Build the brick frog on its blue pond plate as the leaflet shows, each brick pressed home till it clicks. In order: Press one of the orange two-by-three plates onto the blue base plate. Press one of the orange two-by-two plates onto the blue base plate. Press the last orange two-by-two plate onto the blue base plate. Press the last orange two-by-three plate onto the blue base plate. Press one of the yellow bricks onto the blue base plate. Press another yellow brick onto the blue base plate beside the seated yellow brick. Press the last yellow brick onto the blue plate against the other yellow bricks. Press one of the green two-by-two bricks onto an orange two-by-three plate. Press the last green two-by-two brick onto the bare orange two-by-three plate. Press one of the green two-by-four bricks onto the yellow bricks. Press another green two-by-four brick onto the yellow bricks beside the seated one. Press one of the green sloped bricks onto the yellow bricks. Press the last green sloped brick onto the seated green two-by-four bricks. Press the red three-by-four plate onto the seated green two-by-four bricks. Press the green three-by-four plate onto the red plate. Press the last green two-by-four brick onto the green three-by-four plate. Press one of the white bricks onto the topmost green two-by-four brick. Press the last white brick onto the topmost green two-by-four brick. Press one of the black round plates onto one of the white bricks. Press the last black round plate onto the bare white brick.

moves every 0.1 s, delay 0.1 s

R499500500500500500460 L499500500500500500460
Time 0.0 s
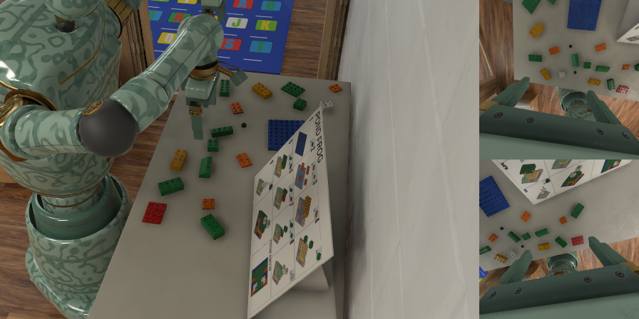C546 R477694469500600501480501402110e442644406 L482691554500600500479500402110e457653619

R499505499500500500460 L501506501500500500460
R499514499500500500460 L503516502500499500460
R500528498500498500460 L506530503500495500468
R500541496500495500500 L509543505500491500500
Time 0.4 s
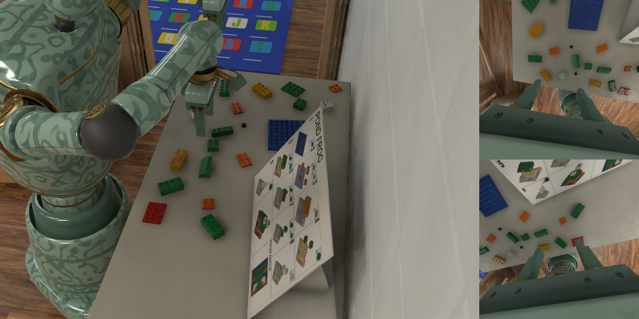C546 R477701469500600501481501402032e443647404 L483699555499600500482500402045e457657620

R499548495500494500500 L511551506500488500500
R498551495500493500500 L511554506499487499500
R498551496500493500500 L511554506499487499500
R499551496500494500500 L511554506500486499500
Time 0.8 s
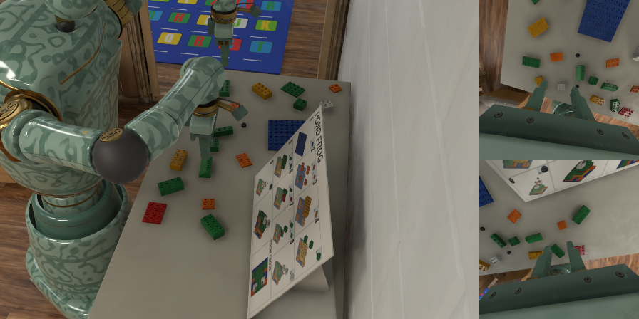C546 R477723467500600500490500400030e446659401 L488721558499600500501500400046e458668623

R499551496500494500500 L512555506500486499500
R499550495500493500500 L512554505500487499500
R498548496500493499500 L510552505500487499500
R499544497500494499500 L509548505499488499500
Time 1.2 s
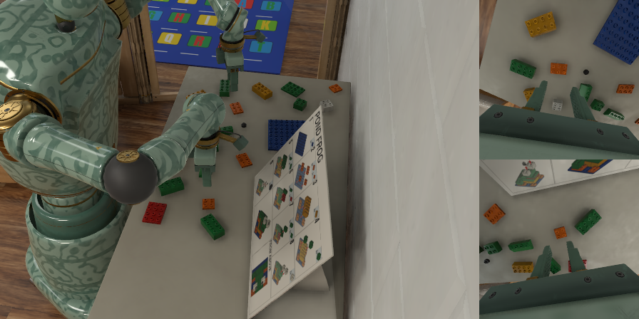C546 R477745465500600500500500400030e449671401 L492745560500600501521501402046e460678622

R499535498500496500500 L506539504499491499500
R499524499 L503528502500495499500
R499513499 L501515500
hold
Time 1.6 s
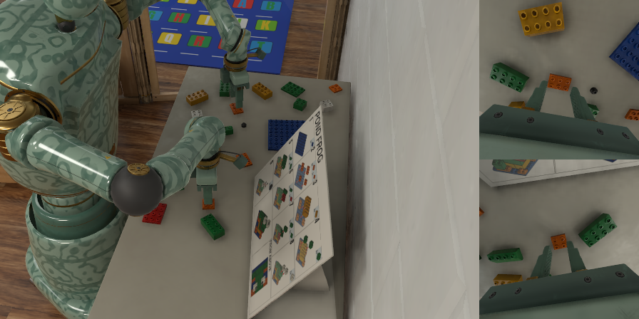C546 R477756464499600500504500400030e450678401 L494758561500600500529500404046e461683622

L500500500
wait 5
R499499500 L499499500
hold
hold
L499500500
L499505500
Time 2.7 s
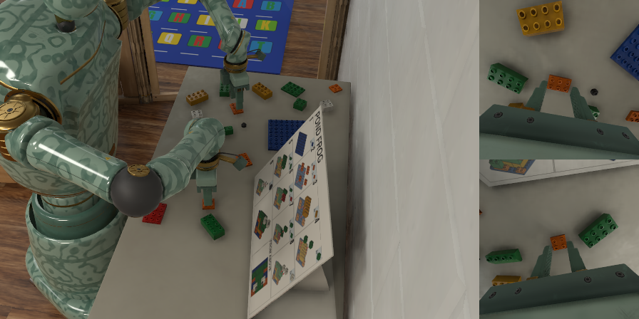C546 R477756464500600500504500400030e450677401 L494758561500600500529500404046e461683622

L498509500500500501500
L499509500
L500507499
L499504500
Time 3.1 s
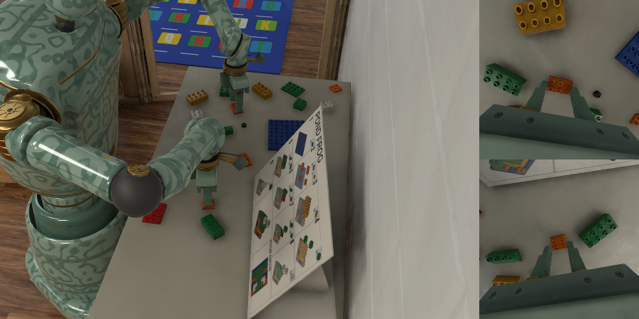C546 R477756464500600500504500400030e450677401 L494761561499600500529500404046e462684621

L499501500
hold
hold
L500499500500501500460
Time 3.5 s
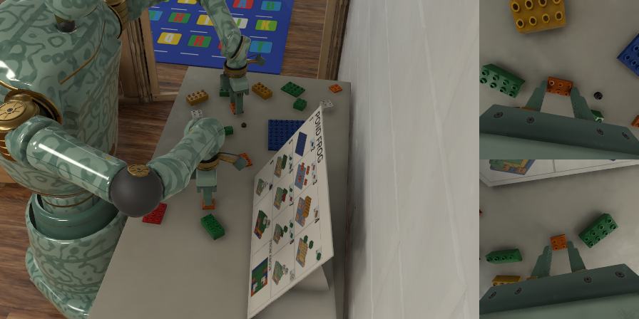C546 R477756464500600500504500400030e450677401 L494762561499600500529500404046e462685621

L500499500500501500460
L500499500500500500490
L500500500500499500490
L500495500500500500490
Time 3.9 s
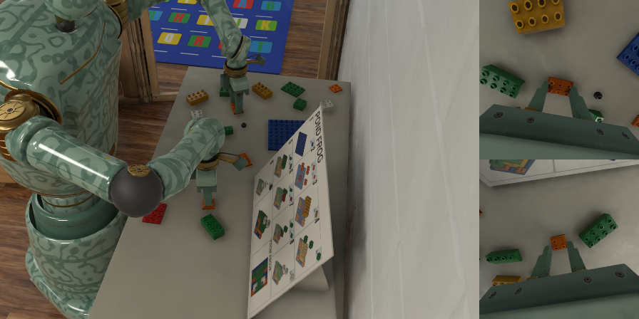C546 R477756464500600500504500400030e450677401 L494762561499600500529500404040e462685621

L499487500
L506481494500503500500
L518480484500507499500
L528483475500510500500e525491475
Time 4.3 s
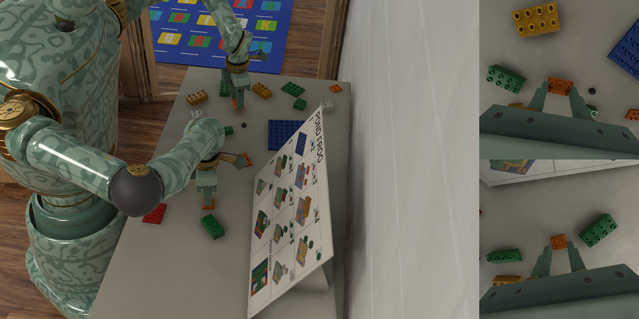C546 R476756464500600500504500400030e450677401 L496756559500600500525500403040e462683621

L533488470500512500500
L535493468500512499500
L536496468500512499500
L533500470499511499500
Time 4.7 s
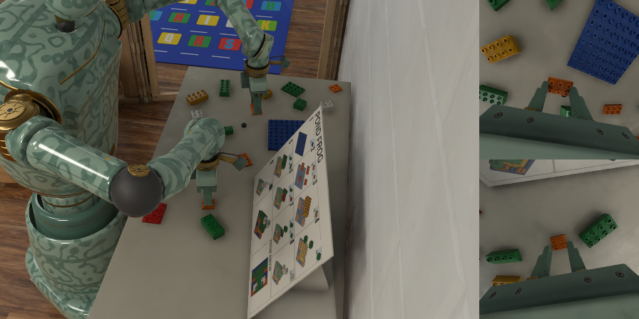C546 R477756464500600500504500400030e450677401 L511752546499600501508501400040e473681608

L528505474499510499500
L520509482500508499500
L510512492
L502511498
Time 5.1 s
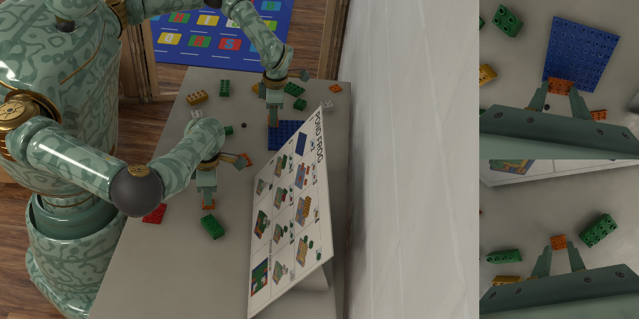C546 R477756464500600500504500400030e450677401 L521755537499600500495500400040e481683594

hold
L499501500
hold
hold
hold
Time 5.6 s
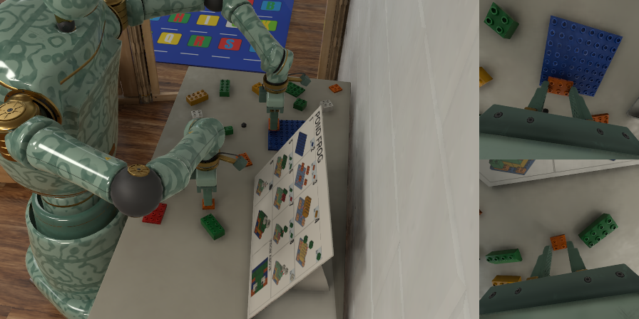C546 R477756464500600500504500400030e450677401 L522757537500600500495500400040e481685593

R499505500 L500502501500501500500
R499511500500500499500 L500506502500501501500
R499512500 L499507501
R500509500 L499505500
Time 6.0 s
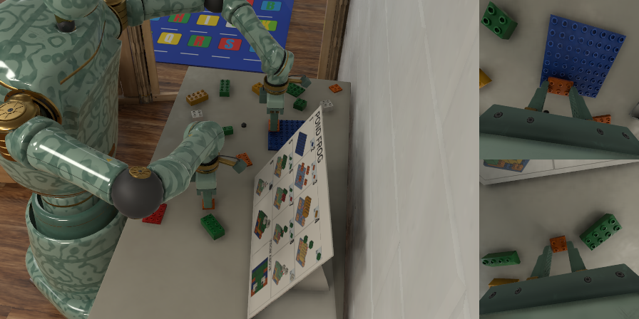C546 R476759464500600500504500400030e450679402 L522759537499600500494500400040e481686593

L500502499
R499501500 L501500498
L499500499
L497501501
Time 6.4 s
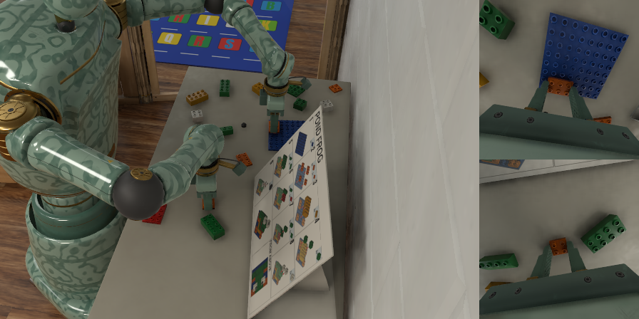C546 R476761464501600500504500400030e450680402 L522760536499600500494500400040e481687593

L497504502
L498508502
L498512501
L498515501
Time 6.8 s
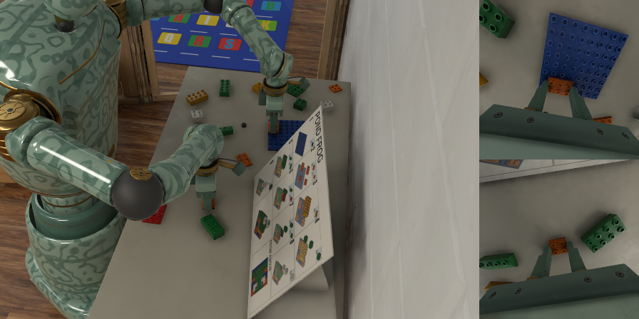C546 R476761464501600500504500400030e450680402 L521761537500600500494500400041e481687593

hold
hold
L498506502
L498501502
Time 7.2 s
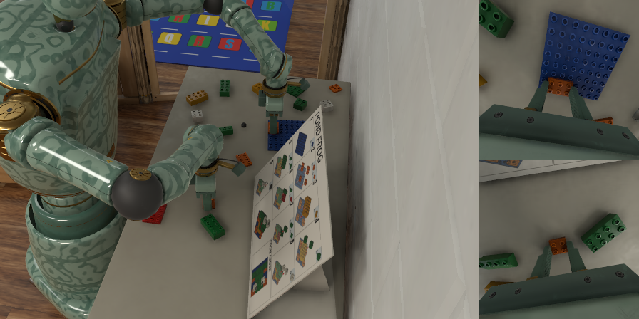C546 R476761464501600500504500400030e450681402 L521761537500600500494500400040e481687593

L498499501
hold
hold
hold
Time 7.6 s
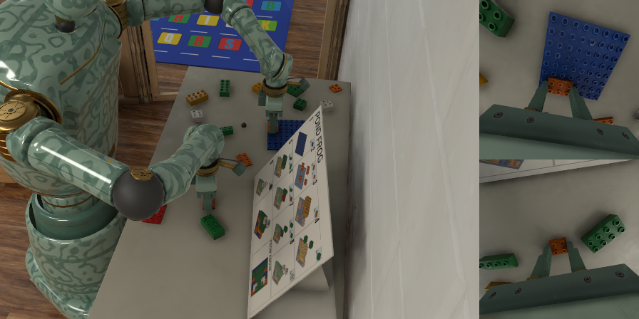C546 R476761464501600500504500400030e450680402 L521761537499600500494500400040e481687593

R500500500500500500470 L500500500500500500511
hold
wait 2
R499498500 L499498501
R500491501 L499490503
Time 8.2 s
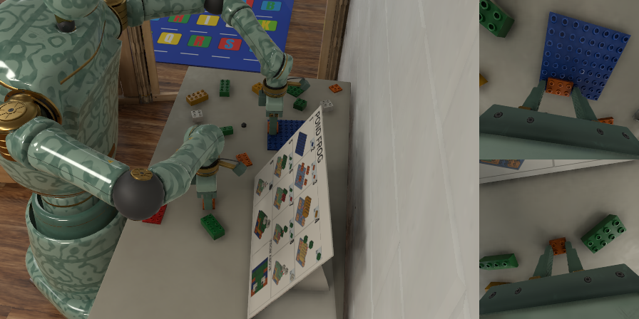C546 R476761464500600500504500400025e450680402 L521761537499600500494500400051e481687593

R502483505 L499481507
R509479519 L500475519
R516479534 L500476530500500499500
R520483544 L500482529
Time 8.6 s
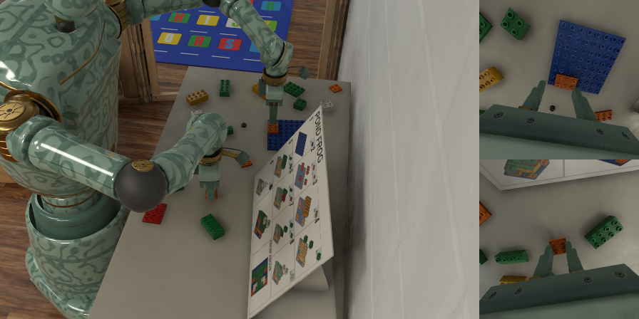C546 R480753471500600500504500400025e454676408 L521752544500600500494500400051e478682600

R521486546 L499488520
R520490542 L499493509
R518492537
R514494528
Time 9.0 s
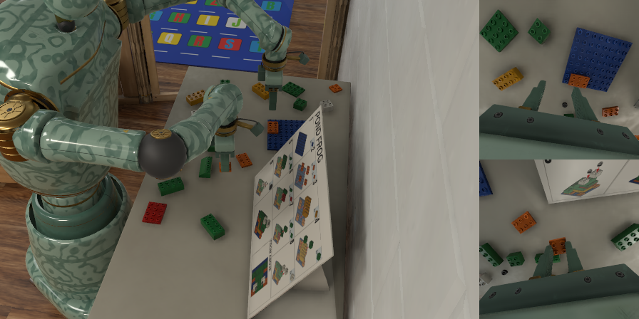C546 R488749488500600500504500400025e459675422 L521748550500600500494500400051e476681604

R509496518 L500500500
R504498509
hold
hold
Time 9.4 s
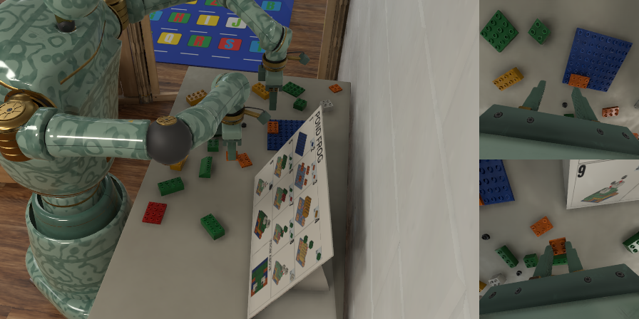C546 R492747495500600500504500400025e461675431 L521748550500600500494500400051e476681604

hold
B501501500
B503502501
B506505502
B510507502
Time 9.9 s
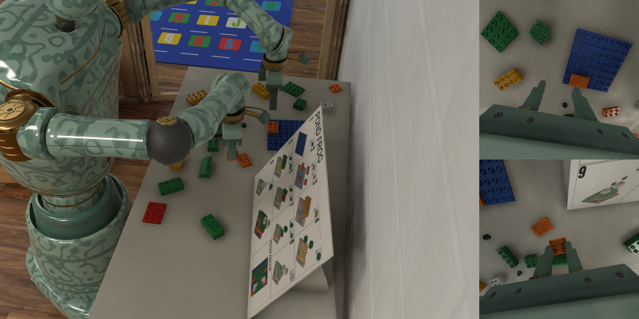C546 R492747495500600500504500400025e463675432 L522748550500600500495500400051e477681605

B513510503
B515511504
B517513504
B518514505
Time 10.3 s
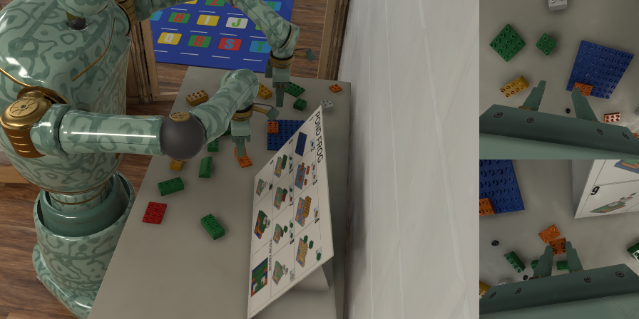C546 R498748499500600500505500400025e469675435 L527749554500600500495500400051e481681608

B519515505
B520515505
B520515505
B519514505
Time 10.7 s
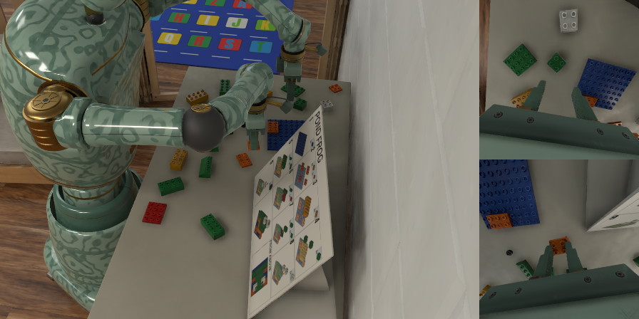C546 R509747506500600500506500400025e482675443 L537748562500600500497500400051e491681616

B517513504
B515511504
B512509503
B509507503
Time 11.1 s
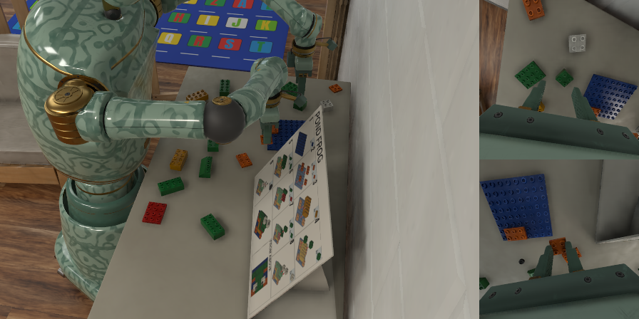C546 R517748511500600500508500400025e490675447 L544749568500600500498500400051e497681621

B506505502
hold
hold
hold
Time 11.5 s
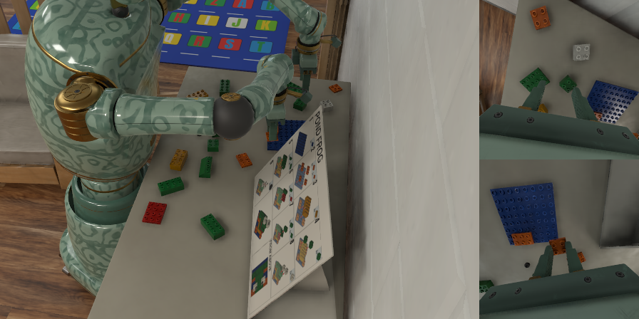C546 R519748513500600500508500400025e492675449 L546749570500600500499500400051e499681622

hold
hold
R501503505 L507500504500499500478
R502507509500501500500 L515501509500498500500
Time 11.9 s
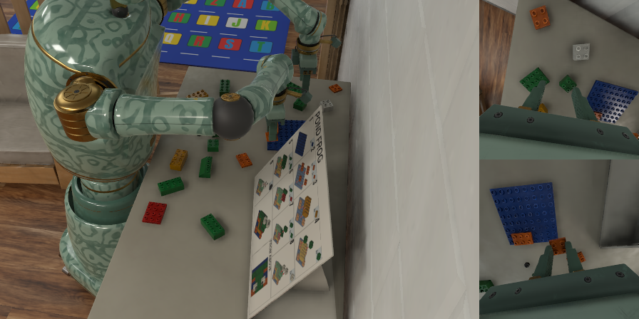C546 R519748513500600500508500400025e492675449 L546749570500600500499500400051e499681622

R503513511500508500500 L526503515500491500500
R503517511500514500500 L536504520500482500500
R501517507500511500500 L541505522500478500500
R500512503 L541507523500477499500
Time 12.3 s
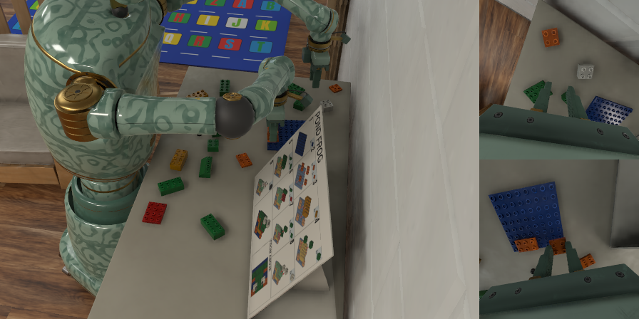C546 R521753518500600500497500400025e492679454 L557750576499600500513500401029e501682618

R500506500 L537509520500478499500
L531510517500482499500
L519512510500489499500
L507512504500495499500
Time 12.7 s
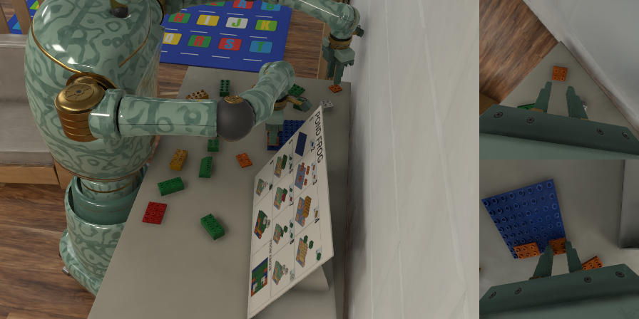C546 R521756518500600500493500400025e492682455 L573754584499600500542500409029e506686607

L501507501
L500502500
hold
hold
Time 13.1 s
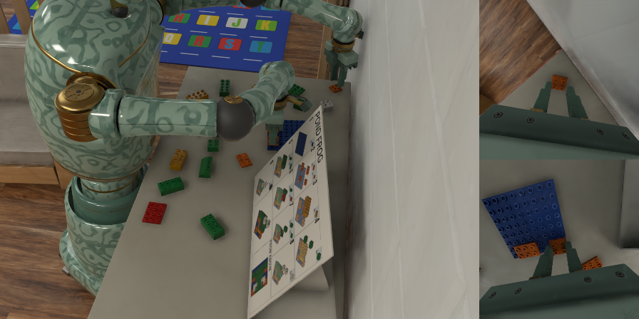C546 R521756518500600500494500400025e492681455 L575758585499600500546500411029e507688605

hold
hold
R499502499 L500505501501499499500
R499504499500499500500 L499511501
R500506500 L499512500
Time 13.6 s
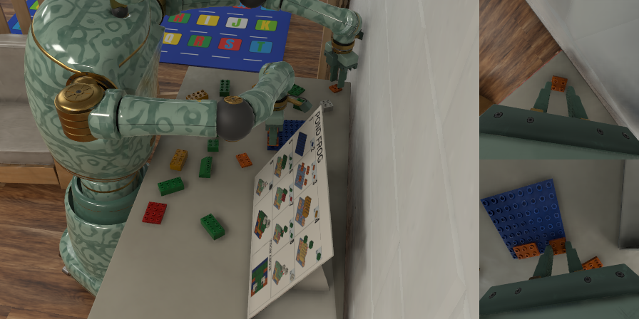C546 R521757518500600500494500400025e492682455 L575759585500600501547500412029e507688605

R500505500 L499508500
R500503499 L499504500
R500500498
R499500499 L500499500
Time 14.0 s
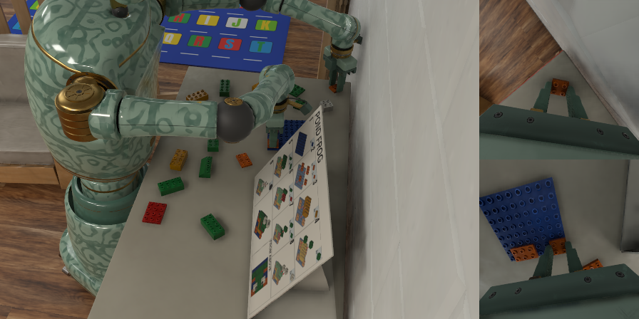C546 R521759518500600500494500400025e492683455 L575762586500600501547500412029e507691604

R497500501
R497503501
R498506501
R499508501
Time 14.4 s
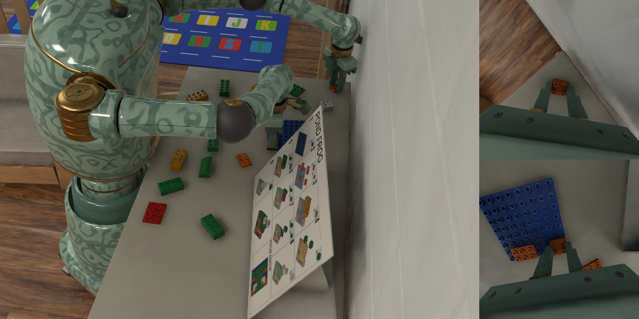C546 R521759518500600500494500400025e492683455 L575762585500600501547500412029e507691604

R499509500
R499508500
R499507500
R499504500
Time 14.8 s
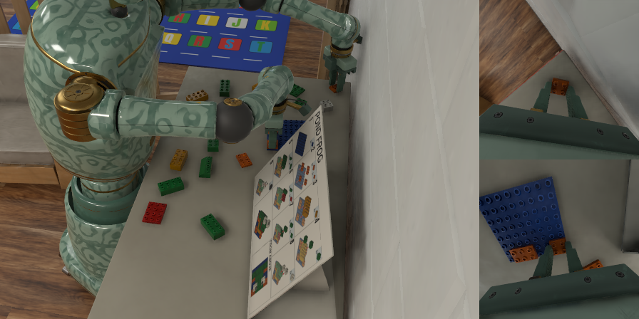C546 R521760518500600500494500400025e492683455 L575762585500600501547500412029e507691604

R499501500
R499500500
hold
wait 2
R499500501500500500511 L499499500500500500470
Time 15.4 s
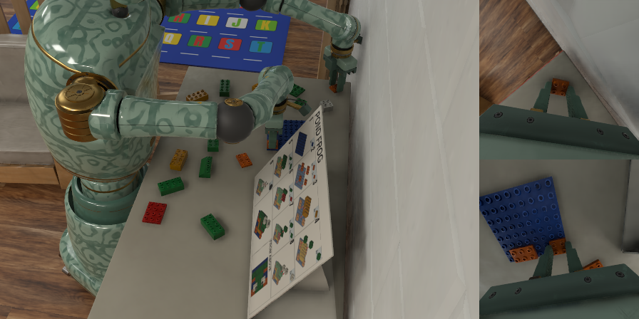C546 R521760518500600500494500400025e492683455 L575762586500600501547500412029e507691604

hold
R499499500
hold
R499497499 L500498500
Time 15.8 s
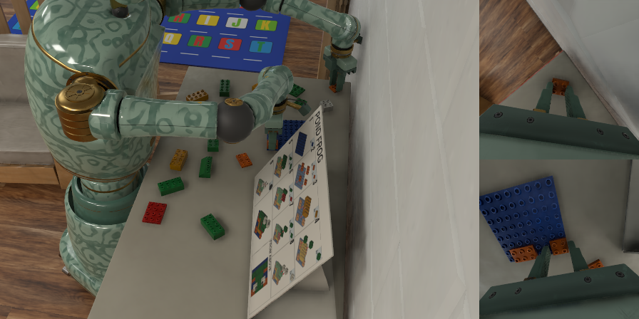C546 R520760518500600500494500400036e492683455 L575762586500600501547500412024e507690604

R499489499 L500490499500501500500
R498479496 L498481496500502500500
R493470484 L491474483500505500500
R487465471 L485474469500508500500
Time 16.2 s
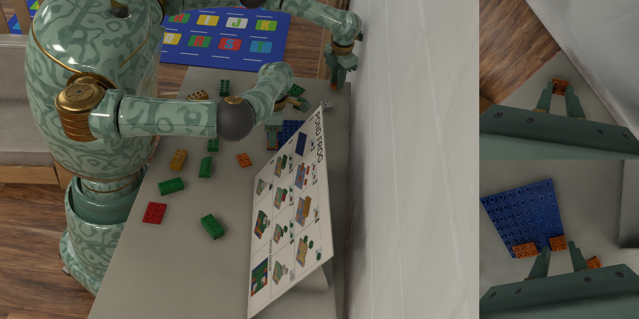C546 R520754517500600500494500400036e492678451 L574757584500600501545500411024e507687606

R481468460 L480479458500510500500e501484501
R479474455 L478487453500510501500
R478478453 L477493452499510501500
R478480452e479488451 L477496451499510501500
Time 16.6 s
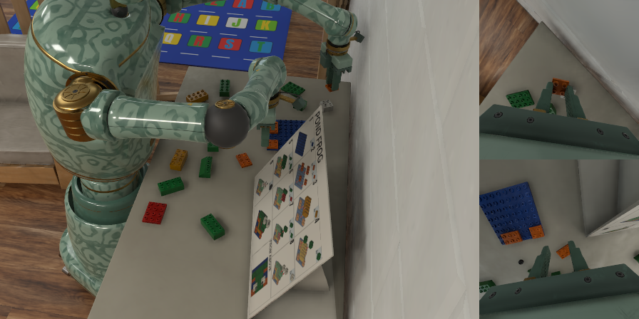C546 R512741500501600500494500400036e486668431 L566749566500600501531501405024e507682605

R477482451 L477497452500510500500
R477482450 L477498450500511500500
R477482450 L477498451499511500500
R477483451 L477499451499510500500
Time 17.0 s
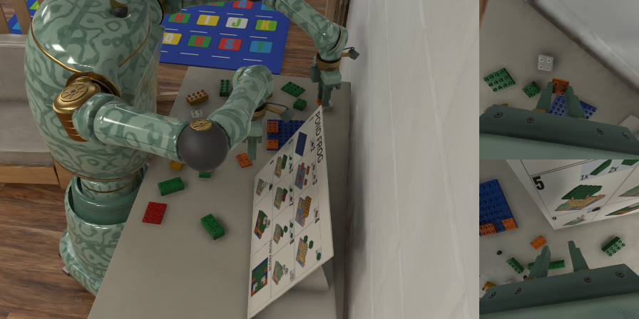C546 R502733479501600500495500400036e474663410 L556749545500600500516500401024e510681597

R478484455 L477501452500510500500
R480486459 L478505453500510501500
R485490468 L480511458500510501500
R490493479 L484516466499508500500
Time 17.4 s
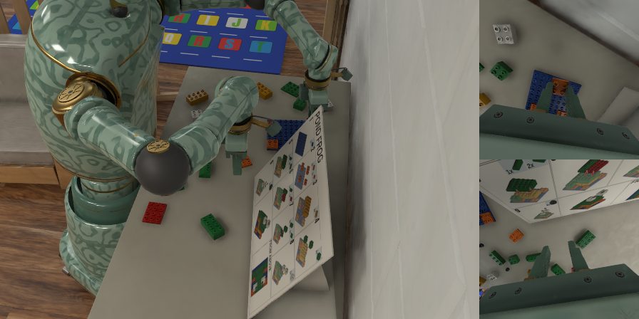C546 R494727462501600500495500400036e461661399 L548749527500600500503500400024e512682587

R495496490 L491518480499505500500
L497516493500503500500
L499510499
hold
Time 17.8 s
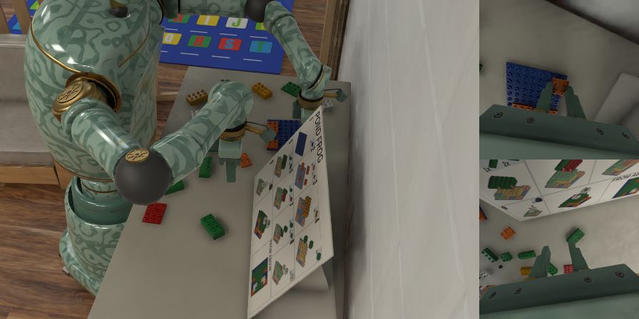C546 R492725457500600500495500400036e455661395 L544757517499600500494500400024e512687580

hold
hold
L500499501
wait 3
L501502501
